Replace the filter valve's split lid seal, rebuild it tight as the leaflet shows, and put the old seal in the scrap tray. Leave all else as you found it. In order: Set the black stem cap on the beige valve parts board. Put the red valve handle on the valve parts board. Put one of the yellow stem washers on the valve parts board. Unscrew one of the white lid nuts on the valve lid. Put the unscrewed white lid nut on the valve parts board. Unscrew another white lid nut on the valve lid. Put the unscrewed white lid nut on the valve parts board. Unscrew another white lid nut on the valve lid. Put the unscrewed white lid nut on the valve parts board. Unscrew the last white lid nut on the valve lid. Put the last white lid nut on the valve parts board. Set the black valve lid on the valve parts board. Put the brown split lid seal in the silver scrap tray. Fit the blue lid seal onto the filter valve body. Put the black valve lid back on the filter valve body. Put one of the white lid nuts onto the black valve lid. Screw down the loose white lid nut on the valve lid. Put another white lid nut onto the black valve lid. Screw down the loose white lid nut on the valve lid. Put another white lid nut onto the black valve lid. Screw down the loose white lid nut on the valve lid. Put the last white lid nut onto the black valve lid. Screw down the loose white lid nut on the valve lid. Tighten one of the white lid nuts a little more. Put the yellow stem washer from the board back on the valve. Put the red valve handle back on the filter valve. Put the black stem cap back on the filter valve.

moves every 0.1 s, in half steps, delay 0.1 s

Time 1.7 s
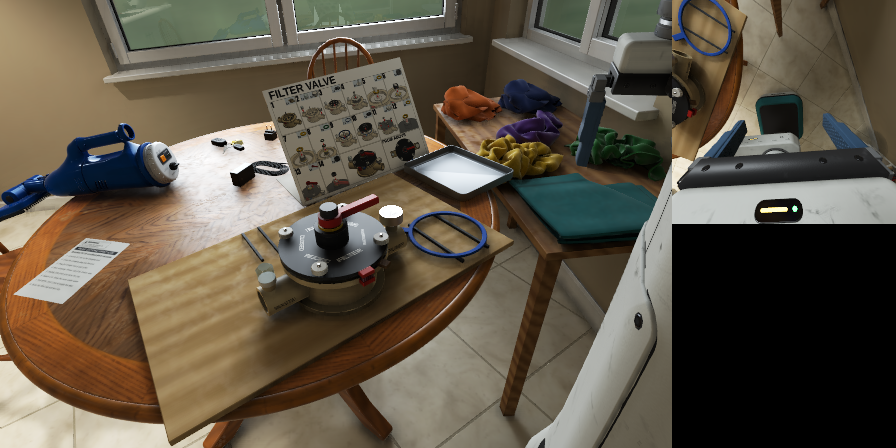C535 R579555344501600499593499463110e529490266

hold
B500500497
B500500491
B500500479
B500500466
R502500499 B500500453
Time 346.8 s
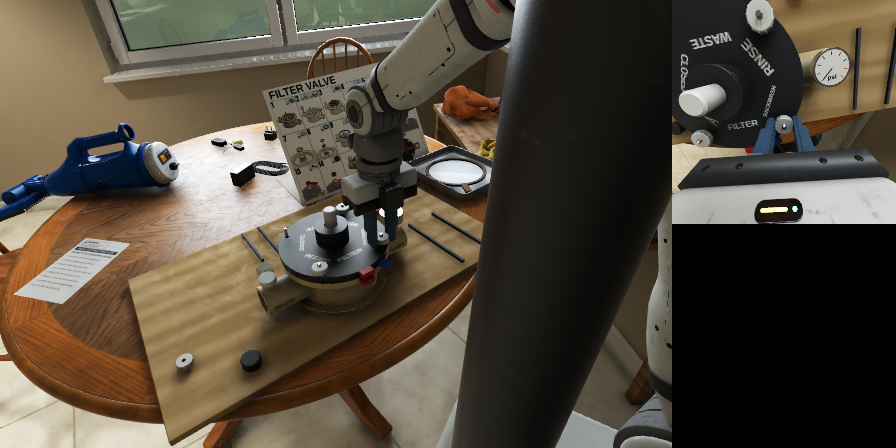C535 R509603380501600500596499529024e551496313

R500500500499568503500
R500500500499562503500
R500500500500560500500
R500500500500560500500
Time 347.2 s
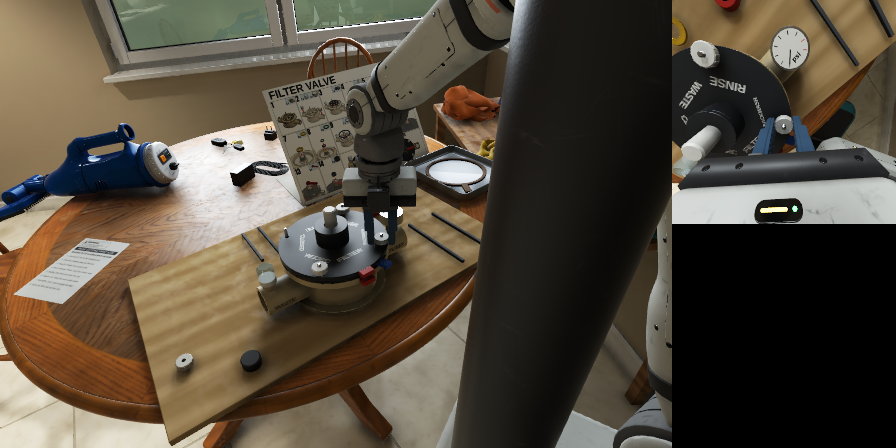C535 R509603380500600500596500472024e551496313

R500500500500560500500
R500500500500560500500
R500500500500560500500
R500500500500560500500
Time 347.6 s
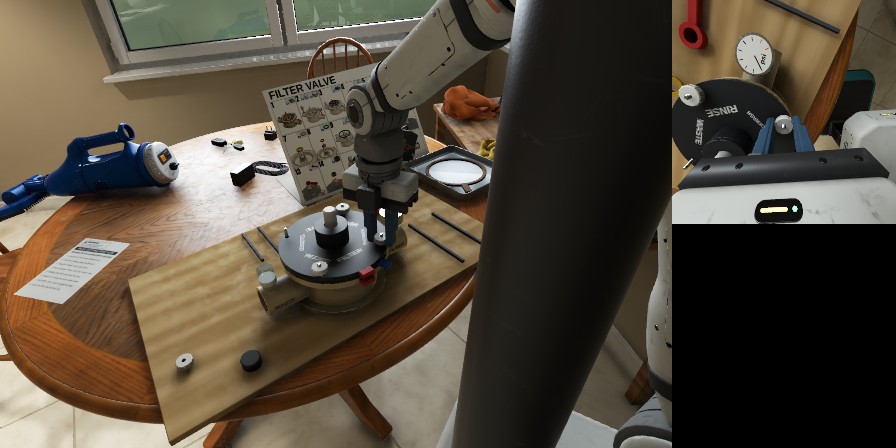C535 R509603380500600500578500438024e551496313

R500500500500560500500
R500500500500562500500
R500500500500562500500
R500500500500562500500
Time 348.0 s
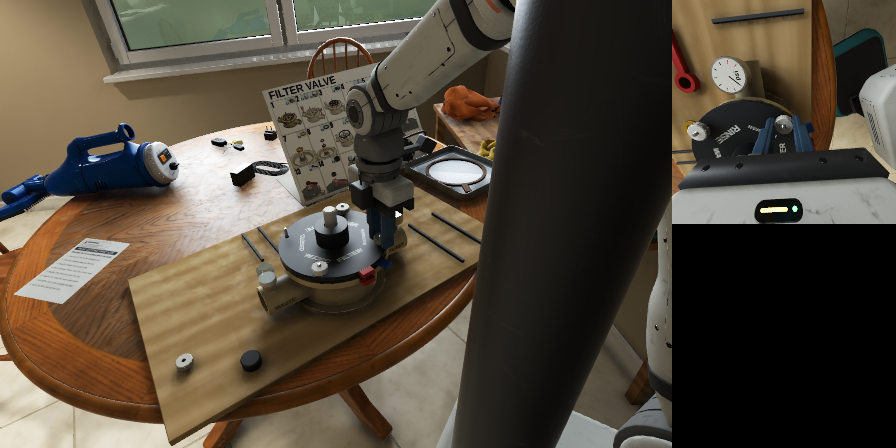C535 R509603380500600500544500410024e551496313

R500500500500558500500
R500500500500538500500
hold
hold
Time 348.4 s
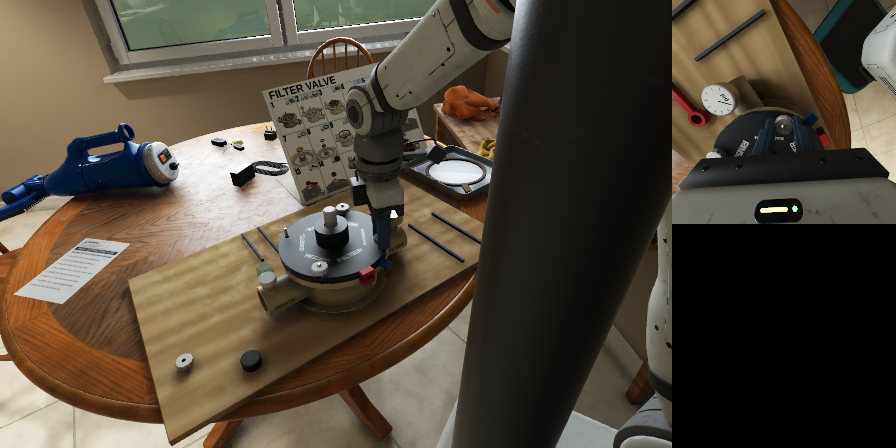C535 R509603380500600500515500401024e551496313

R500500500501506502514
R500500500501504502513
R500500500500504500500
hold
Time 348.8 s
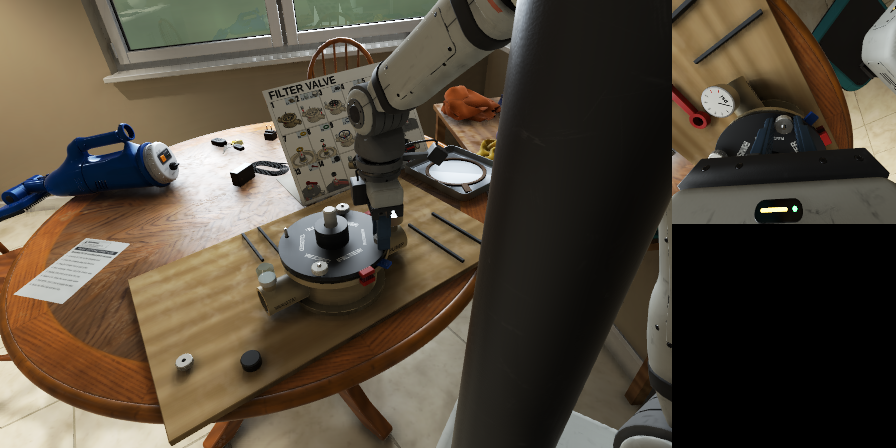C535 R509603380500600500513500401037e551496313

hold
hold
R500478500500486500507
R500458500500472500500
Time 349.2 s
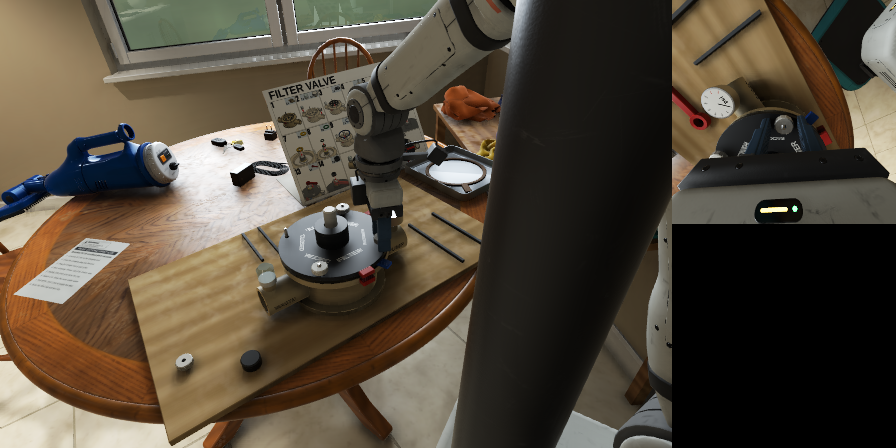C535 R509602380500600500514500401037e552496312

R496448497500466500500
R489448497500464500500
R480450493500464500500
R472456486500464500500
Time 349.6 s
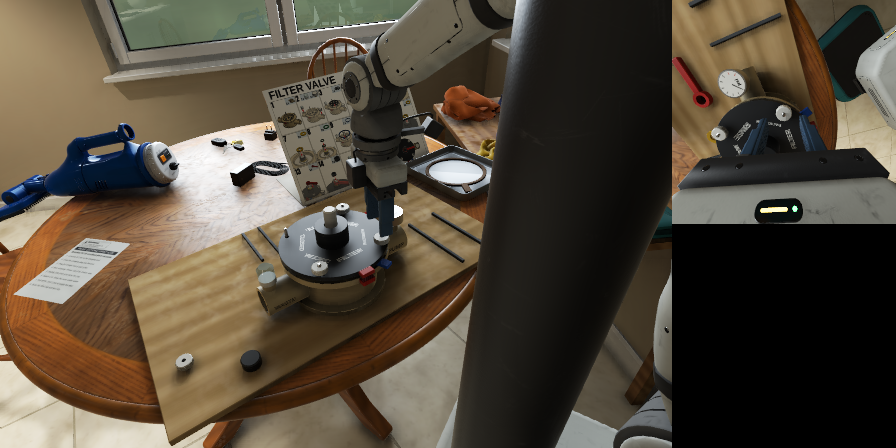C535 R507591379500600500539500408044e554494308

R464464483500462500500
R457474480500462500500
R452484478500464500500
R451492476498464501500
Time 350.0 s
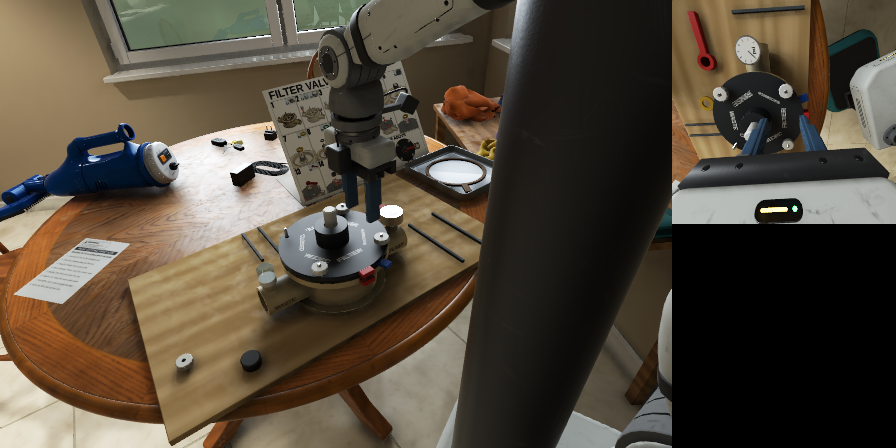C535 R498584374500600501566500425044e552494306

R451500476498464501500
R451506476500462500500
R449508477500462500500
R451510476500464500500
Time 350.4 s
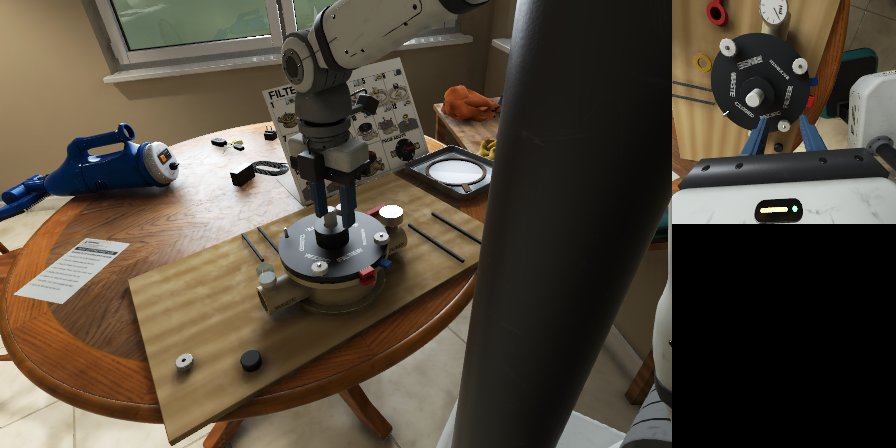C535 R488584370500600500582500443044e548495307

R451514476500464500500
R451516476499464503500
R452518478499464503500
R454518477500464500500
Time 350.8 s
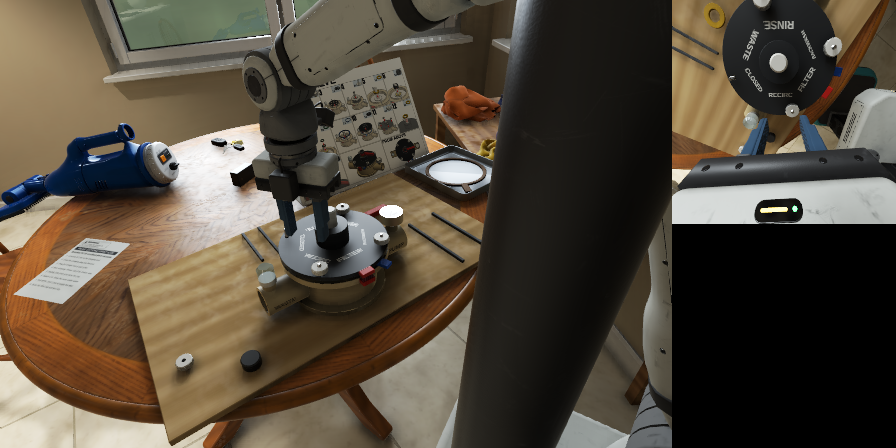C535 R477587365500600500595500468044e542497308

R454520477500464500500
R455520479500462500500
R455522479500462500500
R454522477501464502500
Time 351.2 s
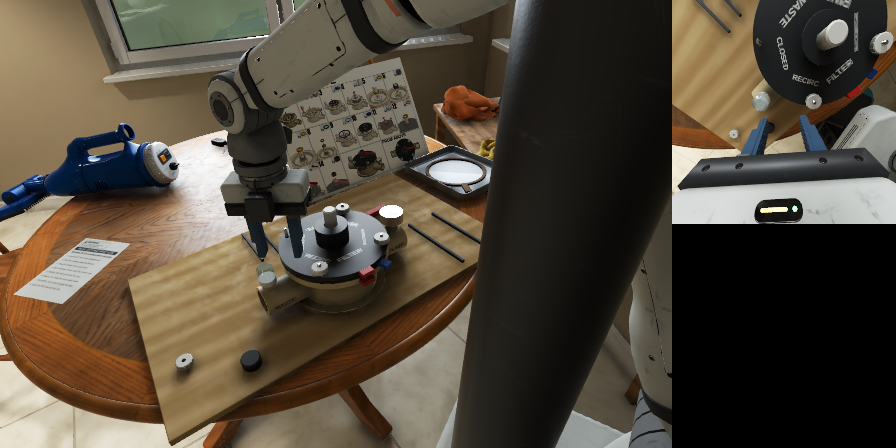C535 R467592360501600500600499496044e536499309

R455524479501464502500
R455524479500464500500
R456526478498464501500
R456526478498464501500
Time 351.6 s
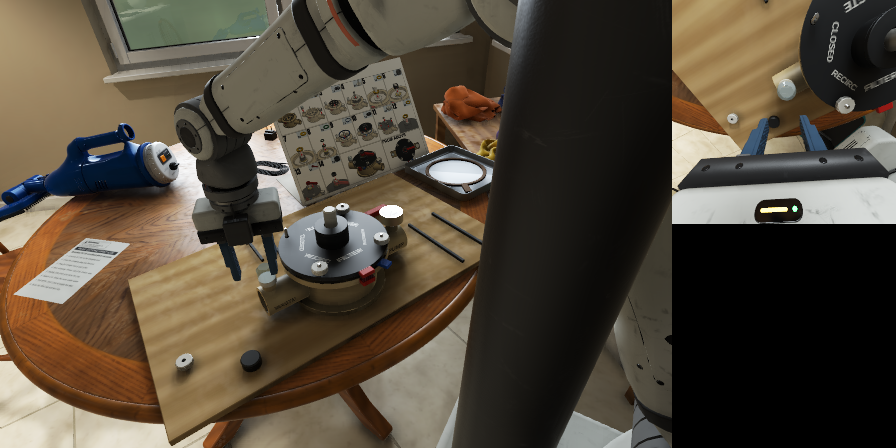C535 R456598354500600500596500527044e529503310

R457524480500464500500
R456528481500462500500
R457528480501462502500
R459528479501464502500
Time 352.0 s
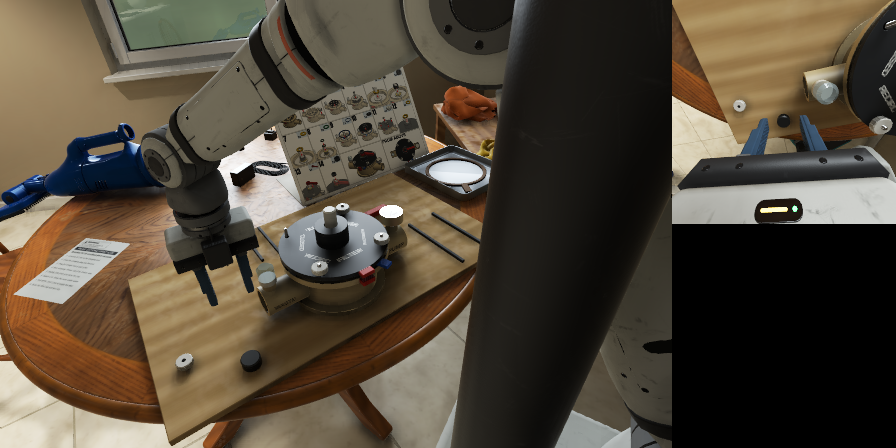C535 R448603350501600500587500550044e521507311

R457528480500464500500
R457530480500464500500
R458532482500464500500
R460532481501464502500
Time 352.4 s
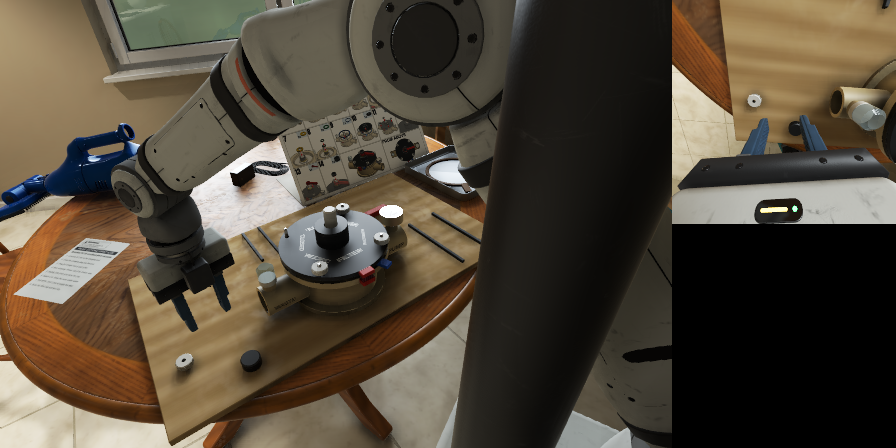C535 R437610345501600500567499574044e513512311

R460532481499464503500
R463534481498464501500
R466534484500466500500
R473532487500470500500
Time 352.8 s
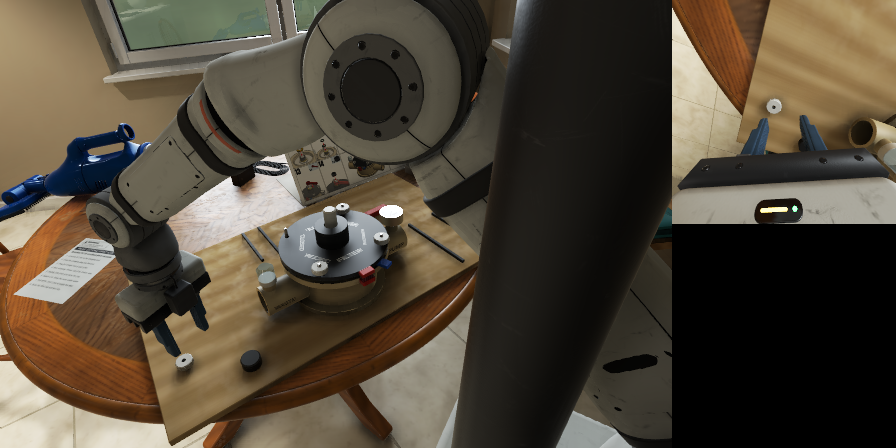C535 R429618341500600500545500589044e506518311

R485518492501482502500
hold
hold
R500500500500500500500
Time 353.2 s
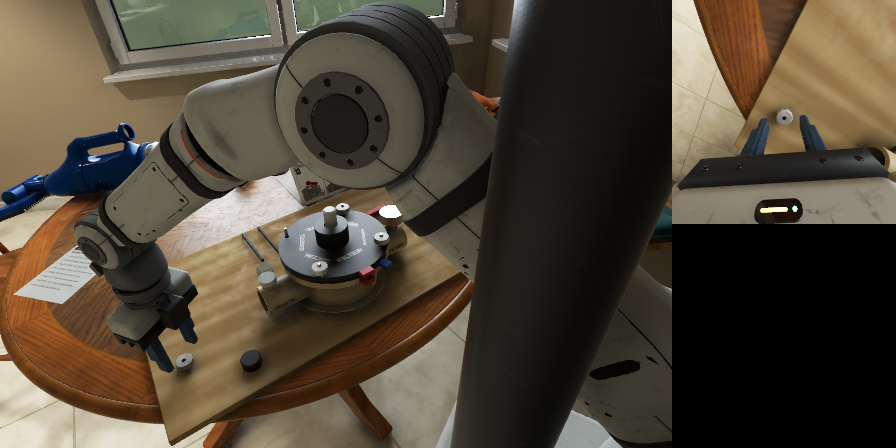C535 R427620340500600500537500593044e504519311

hold
R501504502
R502512504
R502520504
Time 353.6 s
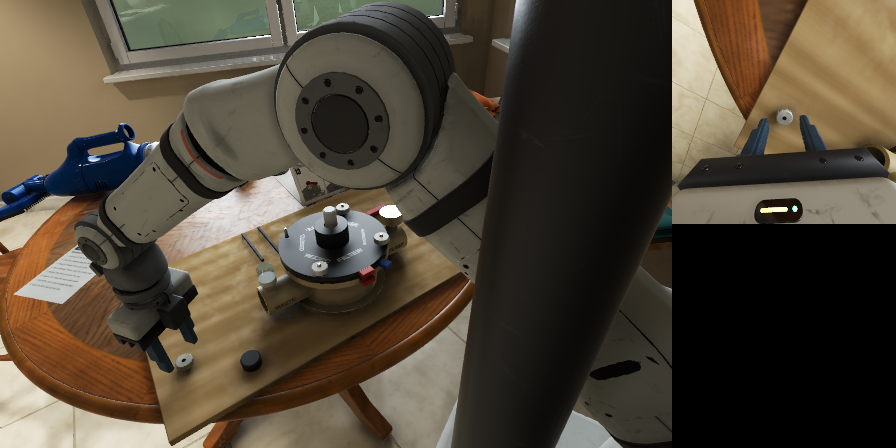C535 R427621341500600500537500593044e503520311

R501524502
R502522499
R502518499
R500512500
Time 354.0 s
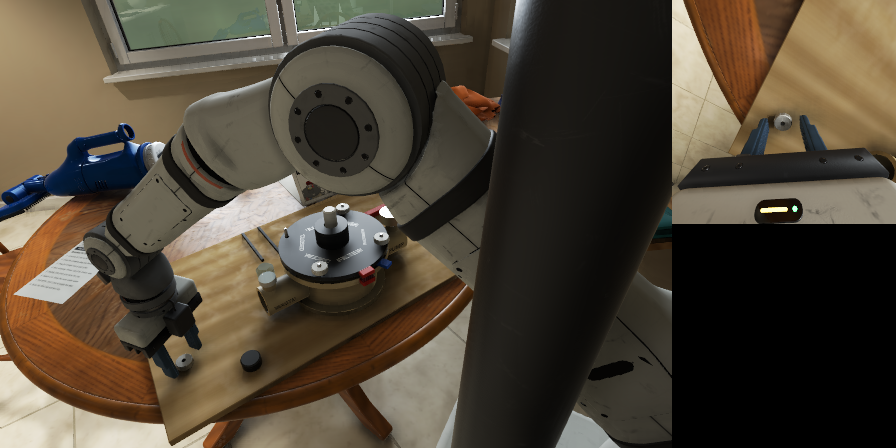C535 R427626341500600500537500593044e502521312

hold
hold
R500498500500500500470
hold
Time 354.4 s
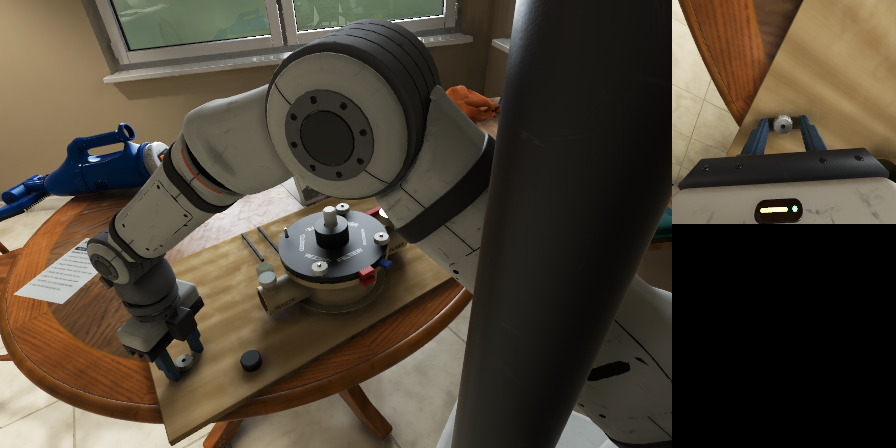C535 R427627341500600500537500593044e502522312

hold
hold
hold
hold
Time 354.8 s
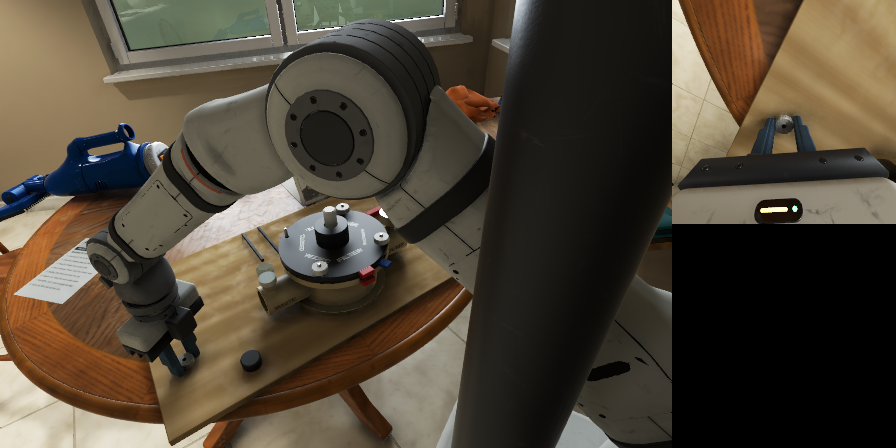C535 R427627341500600500537500593026e502522312

hold
hold
R501478502500488500500
R504456503500474500500
R509442509500468500500
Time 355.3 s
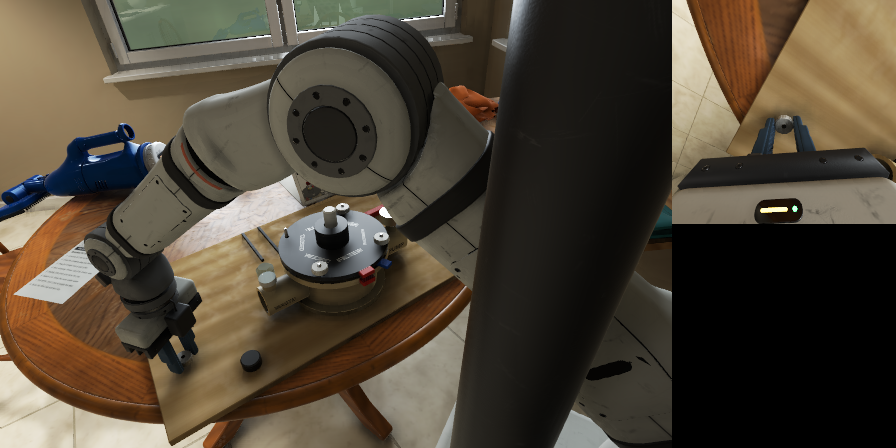C535 R428621341500600500525500597025e503520311

R514442517500464500500
R521444527500462500500
R527448533500462500500
R532456539500464500500
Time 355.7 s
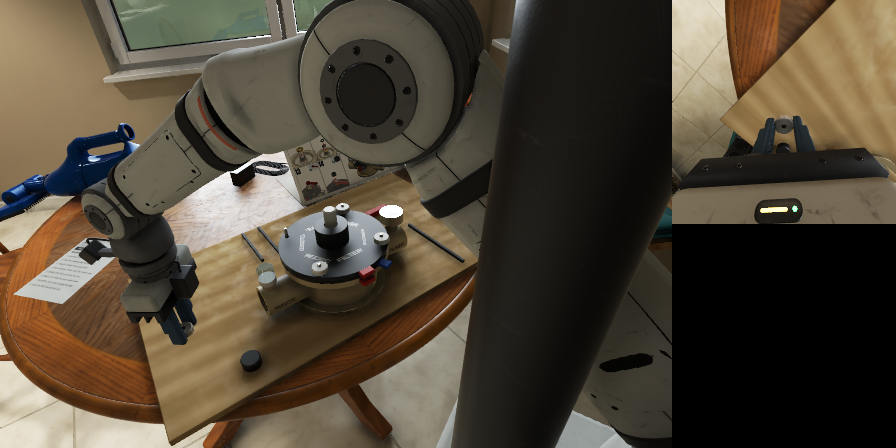C535 R432610347500600500501500600025e510515312

R534460543500464500500
R538466545502462499500
R538468545502462499500
R541472546500464500500
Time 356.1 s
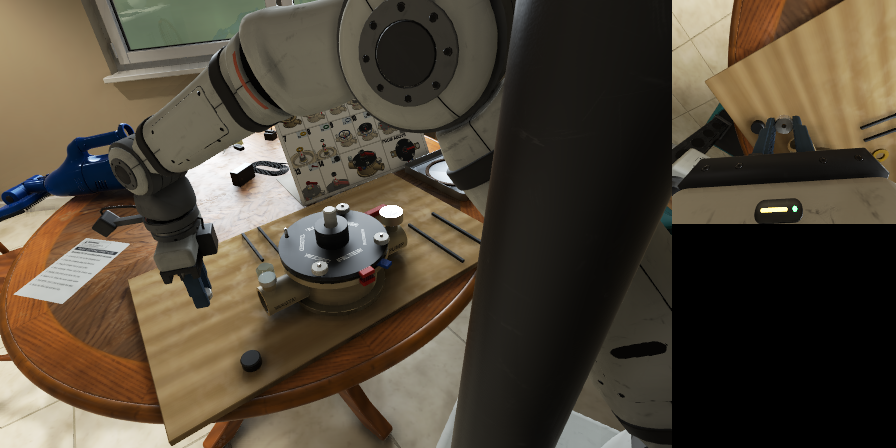C535 R440603356500600500472500596024e516511315

R540474549500464500500
R540478549500462500500
R540480549502462499500
R543480550502464499500
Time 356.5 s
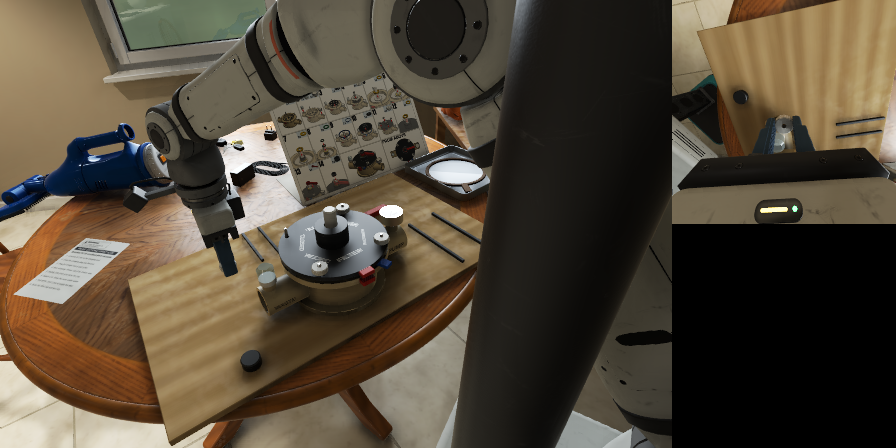C535 R449598367500600500447500585024e521509318

R543482550500464500500
R543488550500462500500
R544490552500462500500
R544492552502462499500
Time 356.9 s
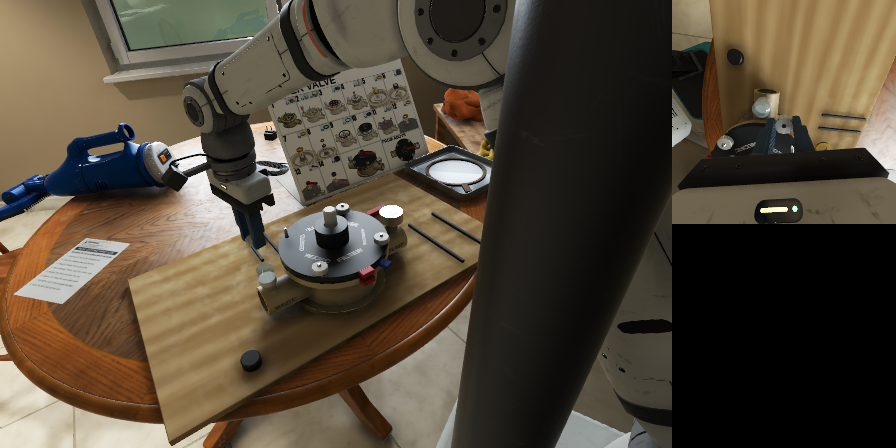C535 R458594378500600500425500566024e526508322

R541496551502464499500
R535504545500466500500
R531510536500472500500
R519508522500484500500
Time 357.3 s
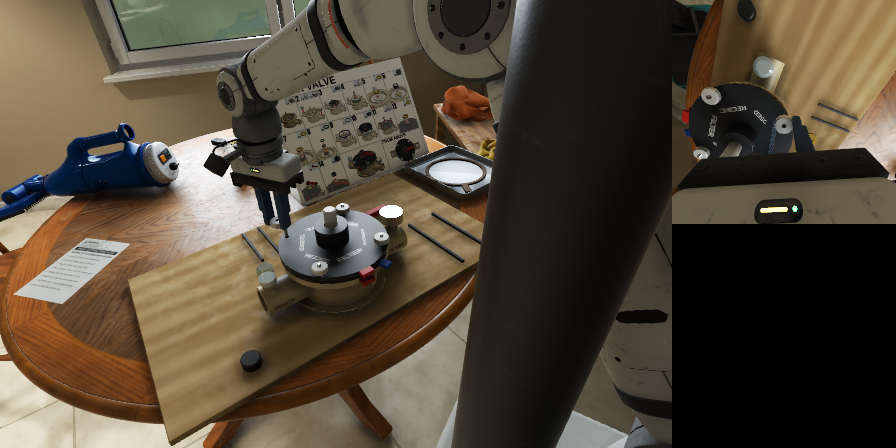C535 R467595388500600500410501544024e529509326

hold
R500500500
hold
R500502500
R499508498501500502500
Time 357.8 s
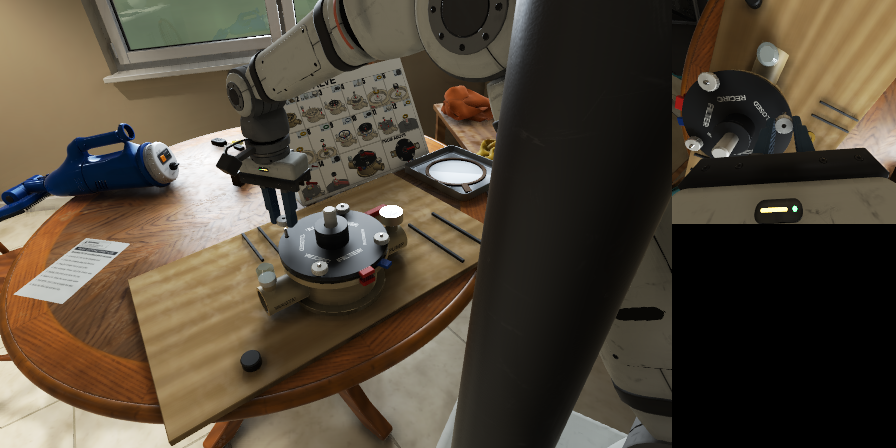C535 R467596389500600500410501543024e529509326

R499516498
R498516501
R498514501
R500510500
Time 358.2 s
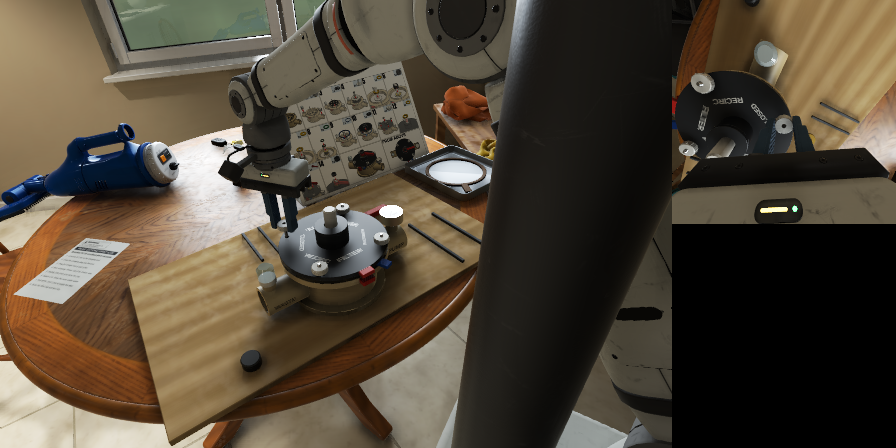C535 R466599389500600500410500543024e528510327

hold
hold
hold
R500508500
R500516500
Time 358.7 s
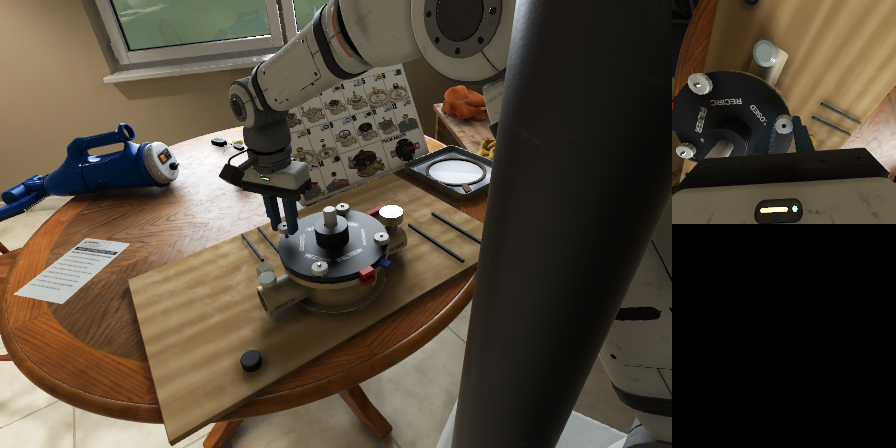C535 R466600389500600500410500543024e528510327

R500514500
R502504499500506500500
R501504497500544500500
R501504497500586500500
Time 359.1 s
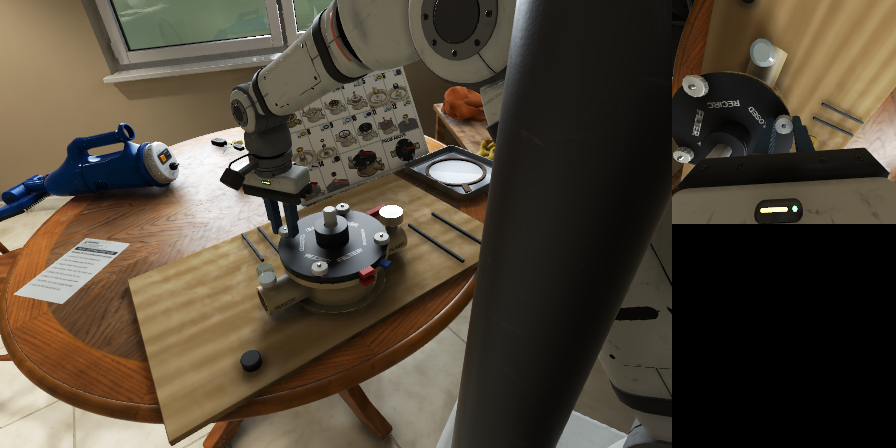C535 R466601389500600500422500562024e528510327

R501504497499604498500
R501504497499606498500
R501504497497608499500
R501504497497608499500
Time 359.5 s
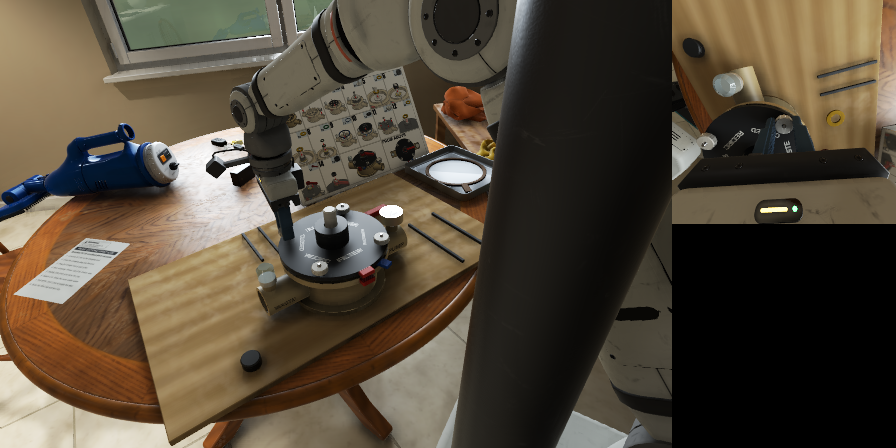C535 R466601389500600501490499600024e528510327

R501504497497608499500
R501504497497608499500
R501504497497608499500
R501504497497608499500
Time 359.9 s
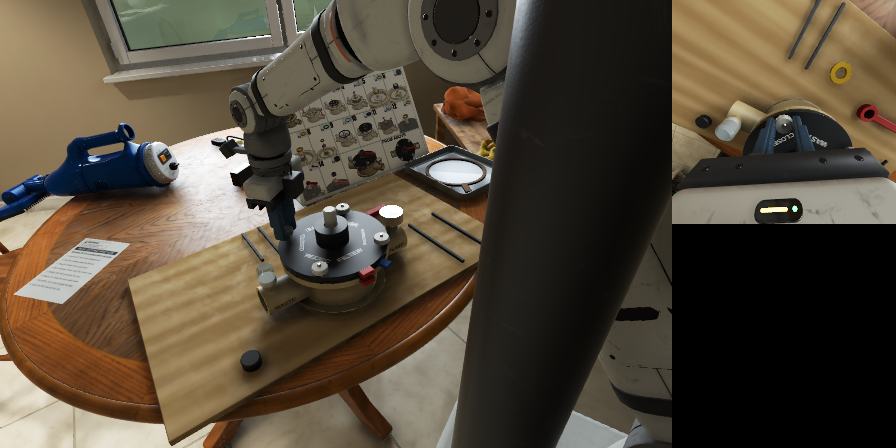C535 R466601389501600501565499576024e528510327

R501504497498608501500
R501504497496608502500
R501504497496608502500
R501504497496608502500
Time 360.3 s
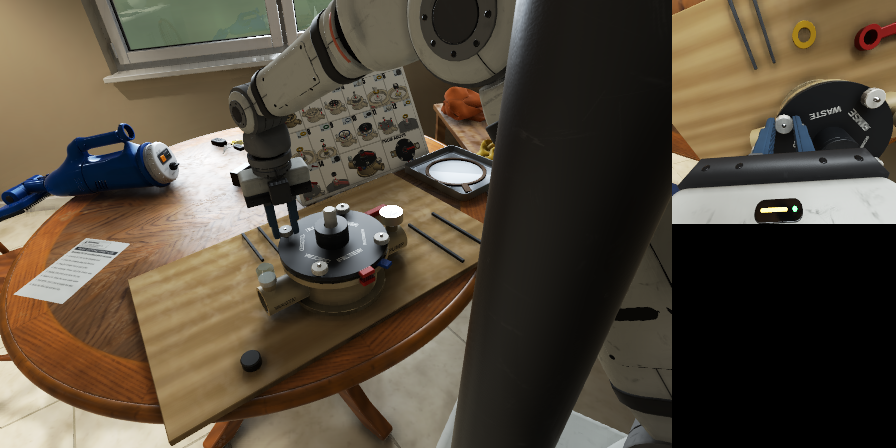C535 R466601389501600501600499506024e527510327

R501504497496608502500
R501504497498608501500
R502504499498608501500
R502504499498608501500
